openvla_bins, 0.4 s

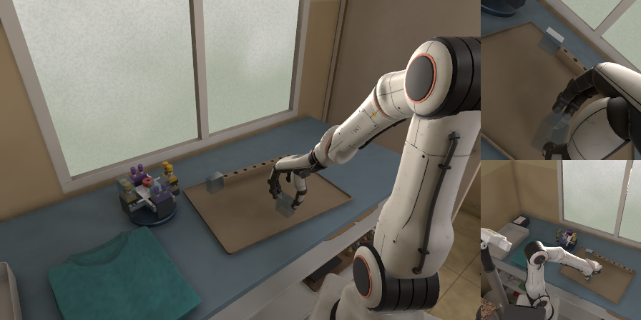R 151 127 1023, -3 84 54, -64 -42 64, 52, tips 21 29 176, 33 102 178, 9 103 178, -14 58 82, -31 59 74. Base. Camera 709, 1 -85 -52

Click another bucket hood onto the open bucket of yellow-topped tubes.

75 93 117 128 127 127 70 128 128 128 128 128 128 128 128 128 128 129 127 128 128 128 128 128 128
